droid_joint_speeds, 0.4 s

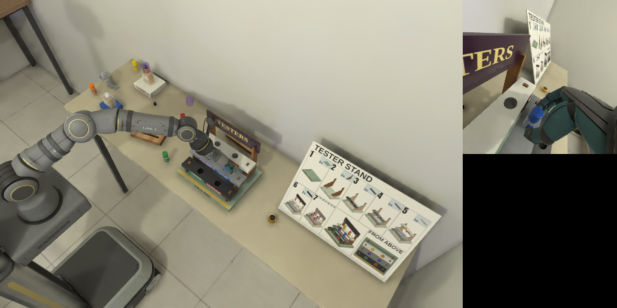R joints 12 63 -48 55 22 42 61, 562 -405 129, 30 1 -95, -9 -100 -4, 34, tips 13 16 104, 18 63 105, 3 62 105. Torso joints 583. Base. Camera 56 -833 1171, 44 35 -83, 62 -78 0

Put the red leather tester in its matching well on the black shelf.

[-0.01, -0.12, -0.02, 0.04, -0.02, 0.06, -0.05, 0.56, 0.000, -0.003, 0.000, 0.000, 0.003, 0.000, 0.000, 0.000, 0.000, 0.000, 0.000, 0.000, 0.000]
